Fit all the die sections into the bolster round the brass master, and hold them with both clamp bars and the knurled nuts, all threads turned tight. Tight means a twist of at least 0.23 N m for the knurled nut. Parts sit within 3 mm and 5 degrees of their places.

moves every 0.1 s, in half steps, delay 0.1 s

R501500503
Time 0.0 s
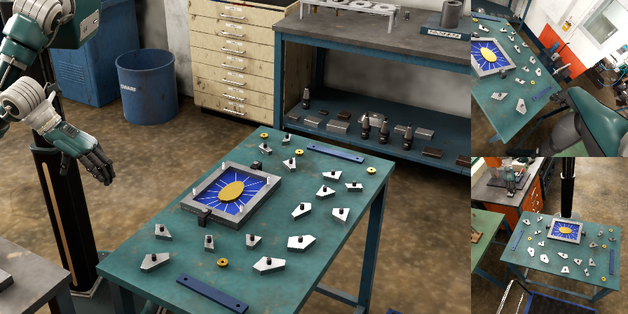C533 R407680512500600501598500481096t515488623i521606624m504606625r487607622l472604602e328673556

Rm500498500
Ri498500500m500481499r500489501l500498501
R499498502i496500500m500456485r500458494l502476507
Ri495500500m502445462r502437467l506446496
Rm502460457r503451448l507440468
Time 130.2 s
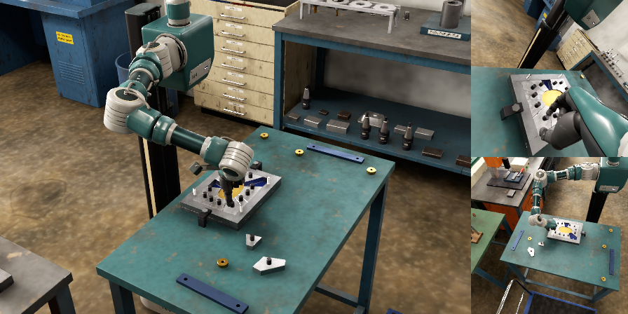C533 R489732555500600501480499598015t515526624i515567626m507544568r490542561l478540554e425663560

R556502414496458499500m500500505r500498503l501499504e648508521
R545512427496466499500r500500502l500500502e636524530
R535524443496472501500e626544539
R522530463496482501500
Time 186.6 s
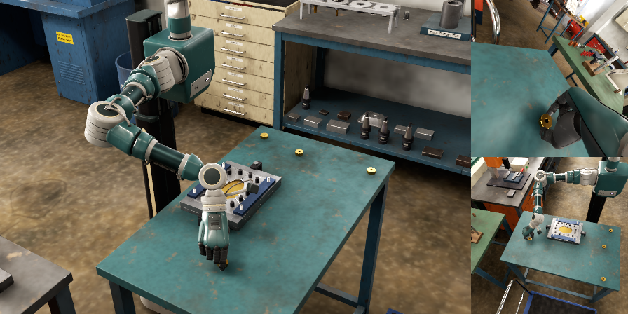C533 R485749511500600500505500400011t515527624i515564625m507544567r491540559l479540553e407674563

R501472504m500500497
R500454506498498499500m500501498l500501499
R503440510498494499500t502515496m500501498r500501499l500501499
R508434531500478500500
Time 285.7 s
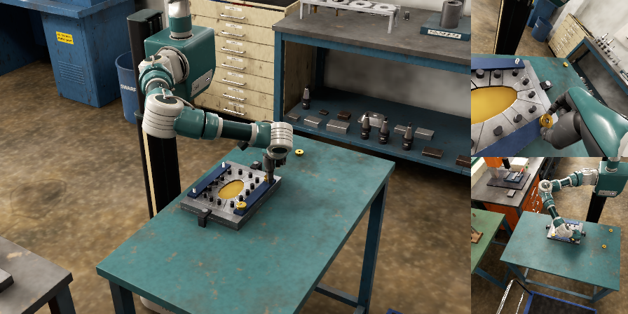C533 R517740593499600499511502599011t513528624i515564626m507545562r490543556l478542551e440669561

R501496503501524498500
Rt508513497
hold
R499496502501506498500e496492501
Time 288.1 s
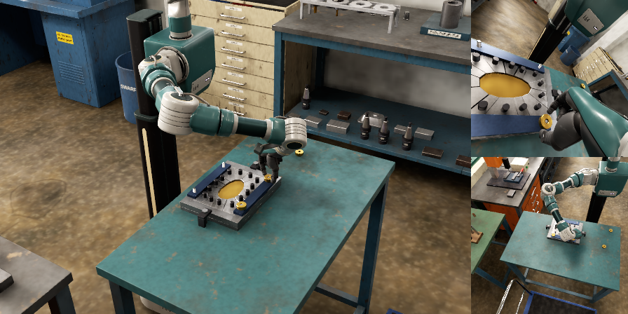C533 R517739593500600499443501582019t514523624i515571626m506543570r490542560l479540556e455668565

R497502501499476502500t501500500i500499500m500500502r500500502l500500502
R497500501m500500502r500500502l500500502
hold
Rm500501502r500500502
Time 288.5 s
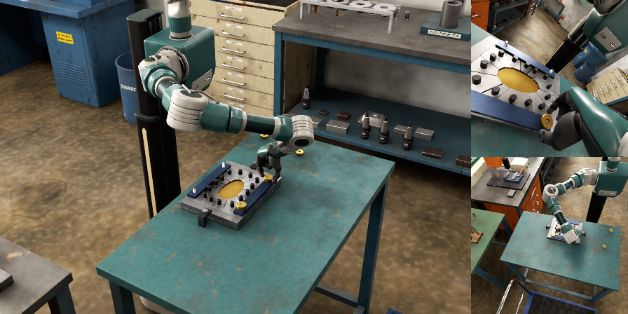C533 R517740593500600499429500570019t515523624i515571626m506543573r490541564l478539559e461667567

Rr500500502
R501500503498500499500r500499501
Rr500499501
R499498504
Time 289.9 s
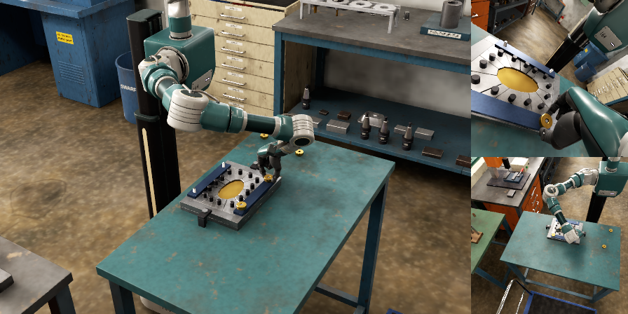C533 R517740593500600499429501570012t515527624i515563626m506544574r490540566l478540559e462667567

R500498500500520500500t504537484i507465482m500500497r500500497l501500497
R497498501500528500500m500500497r500500497
R497498501500536500500m500500497r500500497l500500498
R497498501500538500500t507536484i507465482m500500497r500500497l500500498
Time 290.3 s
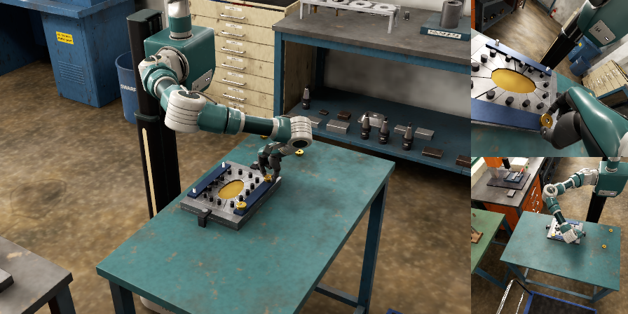C533 R517740593499600499440501580010t513529624i516563625m506544570r490540562l479540556e458668565

R497498501500538500500m500500497r500500497l500500498
R499498502499536497500
R499496502499532497500t513535484m500500497r500501498l500501498
hold
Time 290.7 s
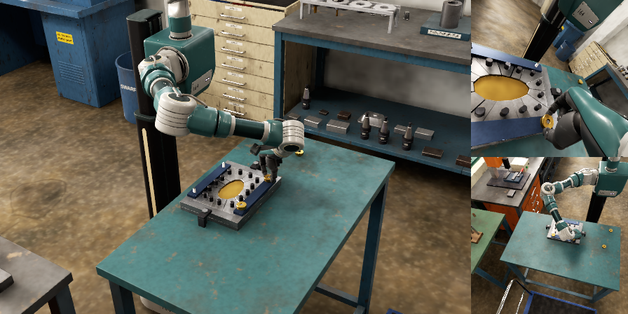C533 R517740593499600499461501592009t508530623i516563625m507544567r491540559l479540554e453668564

R501496503500508500500t516535484m500500497r499501498l500501498
hold
hold
R499496502501514498500t517535484m500501499r500502499l500501499
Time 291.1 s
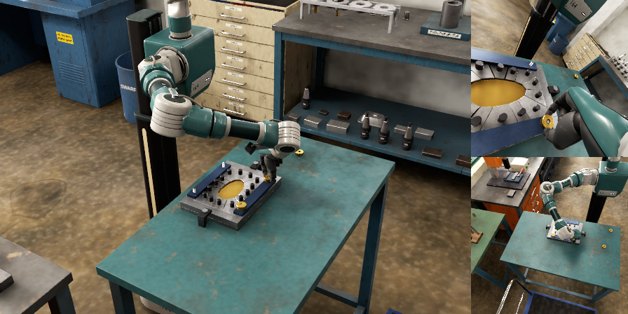C533 R516740593499600499468501595008t507530623i516562625m507544563r490541557l478541551e451668563

R497496501500526500500
R497496501500522500500t519536484i506466483
hold
Rt521536483
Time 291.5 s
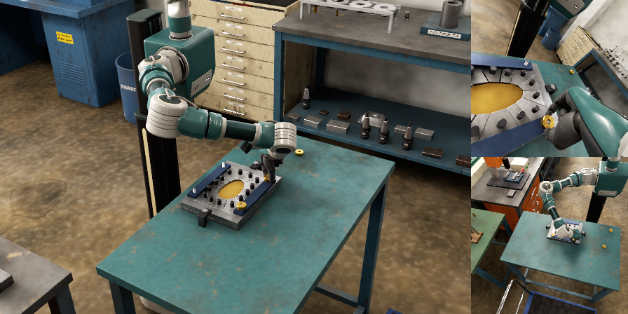C533 R516740593499600499479500598009t506530623i517562625m507545563r490542556l478542551e448669563

hold
R499498502498504499500
R499498502498516499500t521537483i506467483
R499498502500526500500
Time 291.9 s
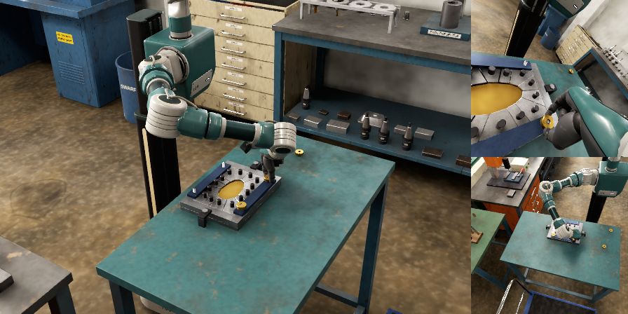C533 R516740593499600499480501598009t508530623i516562625m507545562r490542556l478542551e448669563

R499498502501522498500
Rt522537482
hold
hold
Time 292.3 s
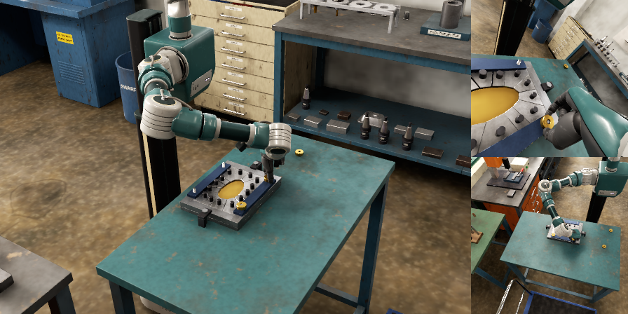C533 R516740593500600499492501600010t508529623i516562625m507545563r490542556l478542551e444669562

R499498502500516500500e490496499
R499498502500528500500
R499498502500524500500
hold
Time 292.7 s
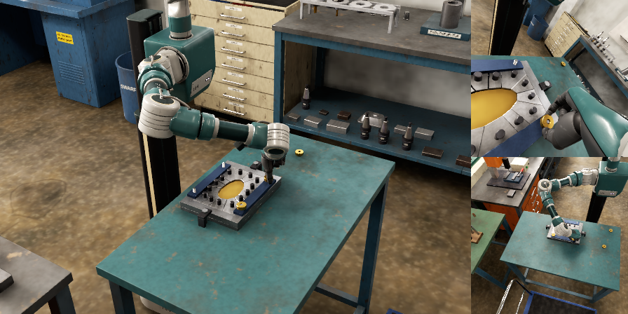C533 R516740593500600499502501600010t510529624i516563625m507545563r490542556l478542551e442668562

hold
Rt514529489i503474489
Rt506510498i501491497
Rt500499500i498501500
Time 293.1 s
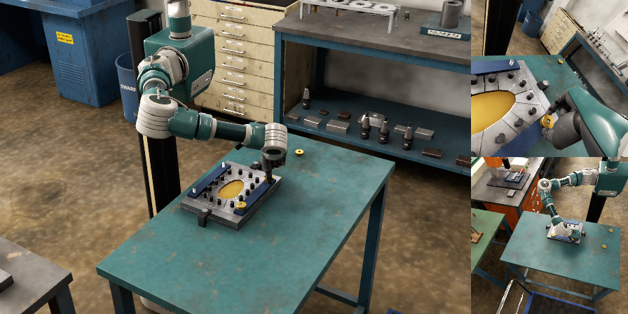C533 R517740593500600499504501600010t510529624i519563626m507545563r490542556l478542551e442668562

R494498504t499498500i495501500
Rt501498500i498501500
Rt501498500i499502500
Rt502495500i499505500m500499502r500499501l500499501
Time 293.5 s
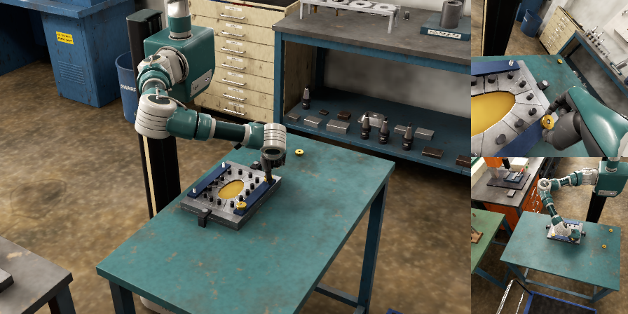C533 R516739593500600500505500600014t509526624i517565626m507545563r490542556l478542551e441668561

Rt504493500i499509499m500499505r500497503
Rt504496500i499506499m500500506r500498506l501498505
Ri499502500m500500506l501499504
Rt502501500m500500506l501499506
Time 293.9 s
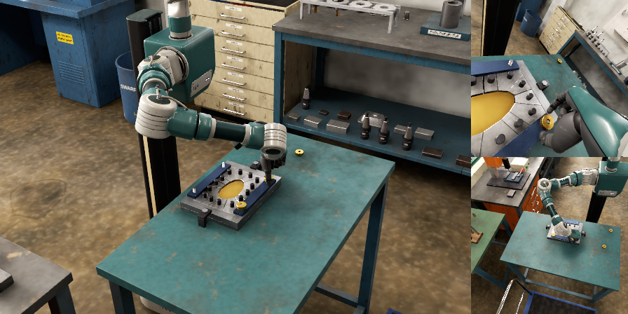C533 R516740593500600500505500600024t513520624i516573625m507544568r490540560l478540554e441668561

Rm500499505r500500502
Rr500500502l500499503
Rr500500502
Rr500500502l500500501
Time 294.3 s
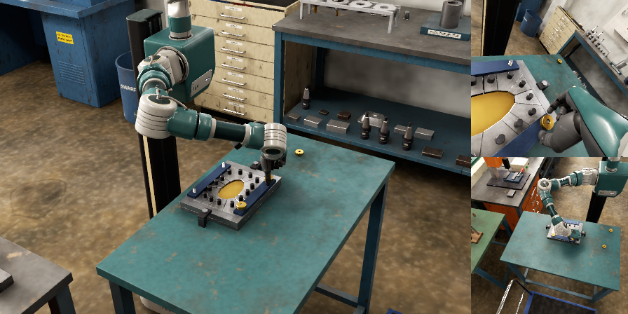C533 R517740593500600500505500600022t515521624i515572626m507543574r490540564l478539559e441668561

Rr500500502
hold
R499498502500498500500t500501501i500498500
R501498503500488500500t500502500i500495499
R506496502498472499500t501508499i501490498m500500498r500501498l500500498
R505498504498442499500t500501500i499500500m500500501r500500501l501500500
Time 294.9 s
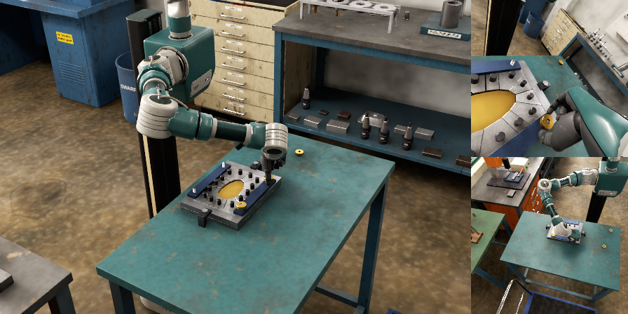C533 R517739593500600500499500600019t515522624i515569625m507543574r490540566l479539559e442668562

R502500505500422500500i499503501r500500501l500500501
R501502504500440500500i500504501
hold
R496498501
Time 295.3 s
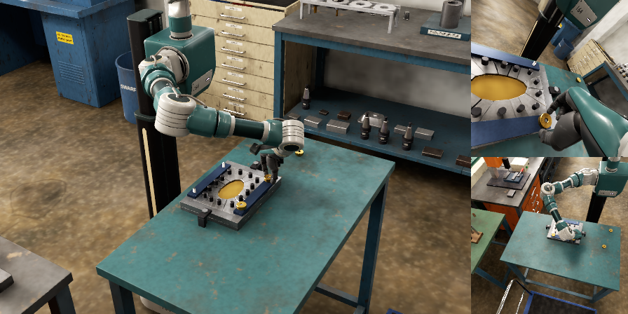C533 R518740593500600499458501591019t515523624i515571626m507543574r490540566l478539560e454669564

R497498501499500502500
hold
hold
Rt500504500i499496500
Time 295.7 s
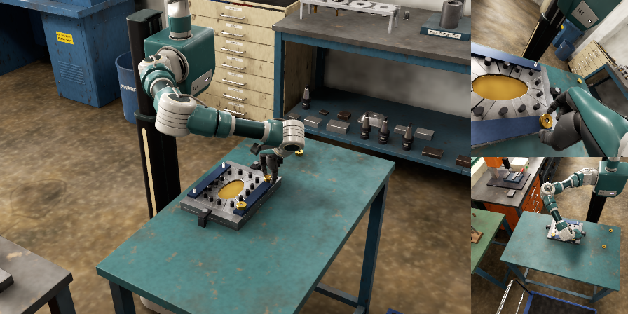C533 R517740593500600499458501591019t515523624i516571626m507543575r490540566l478539560e454669564

Rt500506500i499494500
Ri500493500
Rt500505500i501493500
Rt500501500i500497499
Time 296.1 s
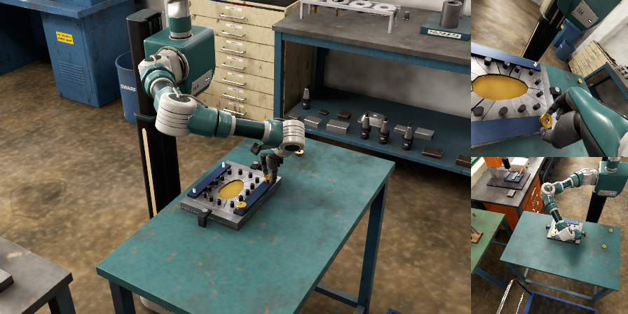C533 R517740593499600499459501591012t515527625i515565626m507543575r490540566l478539560e454669564

R499498504498502499500t501514496i502484495m500500498r500500498l501500499
R499498502498510499500t503528490i505472488m500500497r500500497l501500497
R497498501500520500500t504537483i507464482m500500497r500500497
R497498501501530498500m500500497r500500497l501500497e477496494
R497498501501536498500t506537483i508463481m500500497r500500497
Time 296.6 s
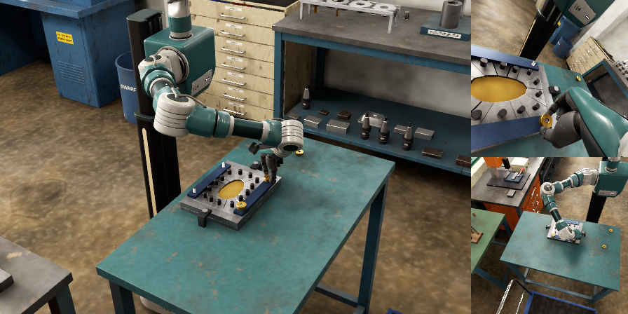C533 R517740593499600499465501594009t514529624i515563625m507544572r490540564l479539557e452669564

R497498503500538500500t507536484i507463481m500500497r500500497l500500498
R497498503500538500500m500500497r500500497l500500498
R499498504500536500500t511536483m500500497l500500498
R499498502500530500500t513537483m500500497r500501497l500501498
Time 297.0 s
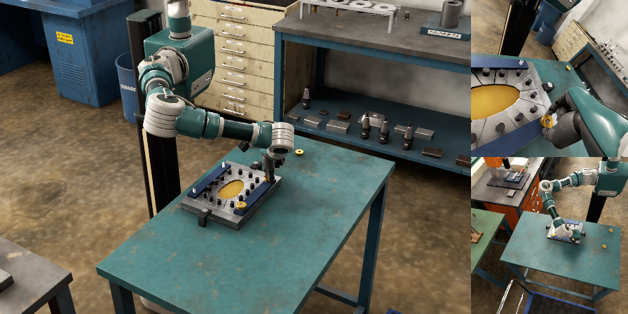C533 R517740593500600499493501600008t508530624i516563625m507544568r490540560l479539554e444668562

R499498502498518499500
R499498502498508499500t517537483i506465482m500500497l500501498
Rr499501499
hold
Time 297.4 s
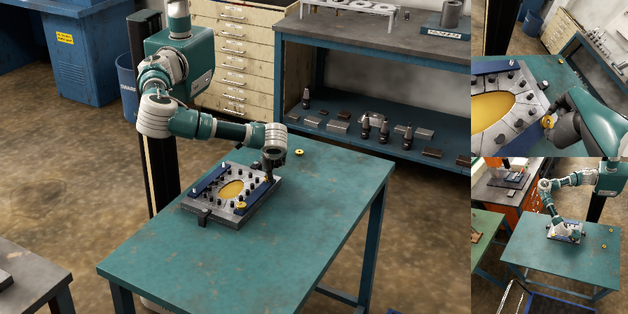C533 R516740593499600499504501600008t506530623i517562625m507544565r491541557l479540552e442668562

R499498502501504498500t519537483m500501499r500501499l500501499
R499498502501514498500
R497498501498524499500t520537482r500501499
R497498501498522499500
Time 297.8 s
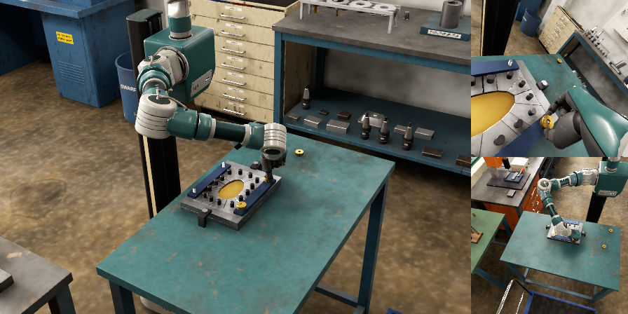C533 R517740593500600500507500600009t506530623i517562625m507545563r490542556l478541551e441668561

Rt522538482r499501500
R499496502500504500500
Rt524538481
R499498502500504500500
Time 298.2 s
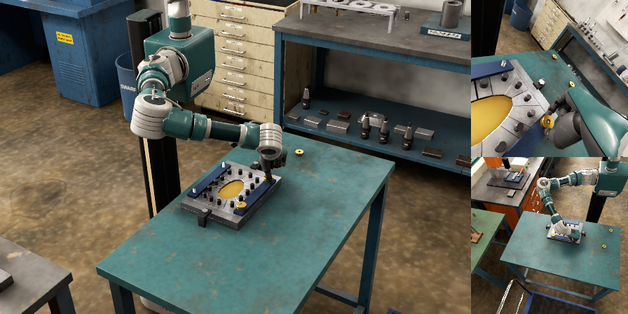C533 R516740593500600499516501599008t505530623i517562626m507545563r490543556l478542551e438668561

R497498503498516499500
R497496503498526499500
R497496503500522500500
R497498503500512500500
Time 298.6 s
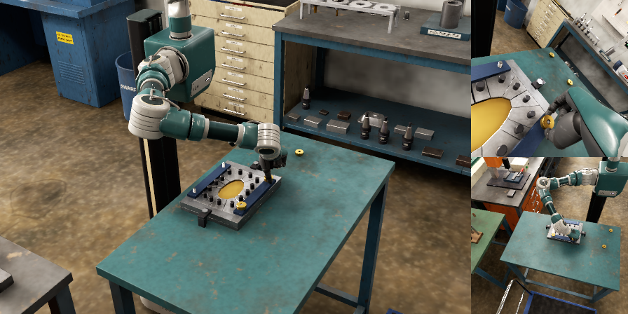C533 R516740594500600499523501597008t505530623i518562626m507545563r490543556l478542551e436668561

hold
hold
R499498504500516500500
R499498504500528500500
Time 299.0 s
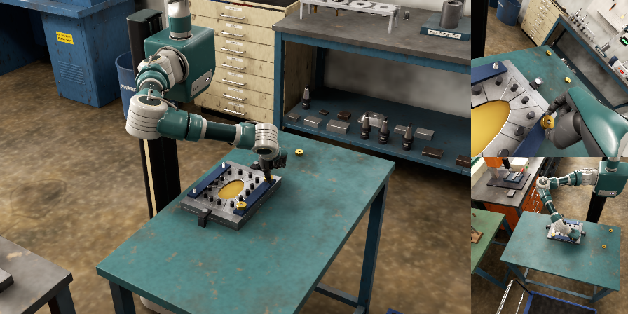C533 R516740594500600500527501596008t504530623i518562625m507545563r490543556l478542551e435668561

R497496503498524499500
hold
hold
Rt518529490i503472487
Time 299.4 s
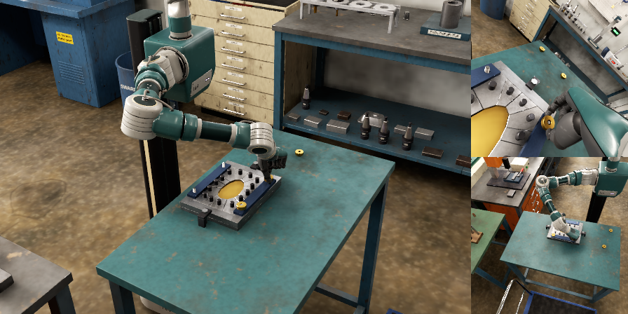C533 R516740594500600499538501592008t502530623i518561625m507545563r490543556l478542551e432668561

Rt508510498i500491497
Rt501499500i500501500
Rt502498500i500502500
Rt502498500i500502500
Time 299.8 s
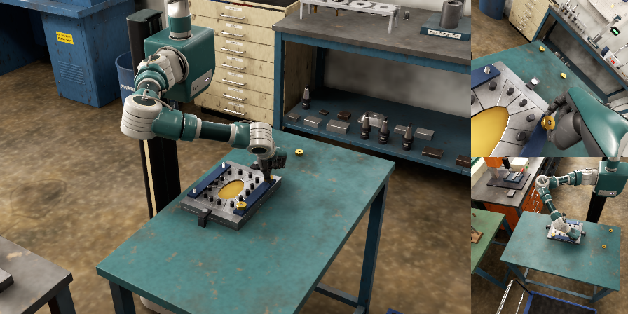C533 R516739594500600499539501592010t500529622i518563626m507545563r490543556l478542551e432668561

R501498503500502500500t502498500i500501500
Rt503495501i500504500m500500502r500499501l500499501
Rt508492501i498509499m500499506r500498504
Rt509494501i497509499r500499503l501498505
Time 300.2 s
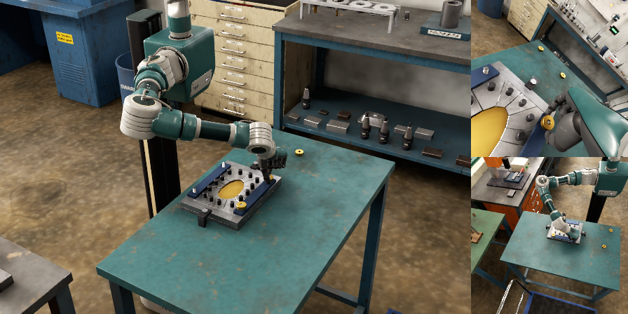C533 R516739594500600499540501592018t505523623i518569626m507544565r490541558l478541552e432668561

Rt508498501i498504500m499500506r500499507l501499504
Rt505500501i499500500m499500506l501498504
Rt503501501r500499505l500500504
Rr500500502
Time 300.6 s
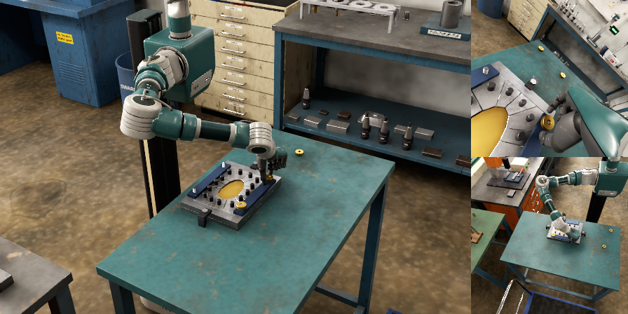C533 R516739594500600499540501592023t513521624i515573625m506544572r490540564l479539557e432668561

Rt501501500r500500501l501500502
Rt501500500m500500501r500500501l501500501
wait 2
R499496502t500498500i499501500
R499490502
R499480504i500501500
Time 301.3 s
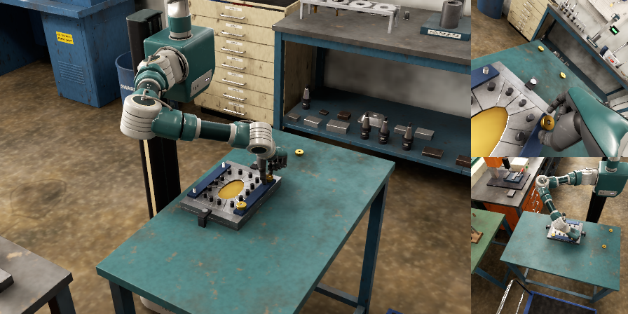C533 R516739594500600499540501592022t515521624i515573625m506543574r490540566l479539559e432668561

R499474504
R499468504
R499464502
R499468502e497488501
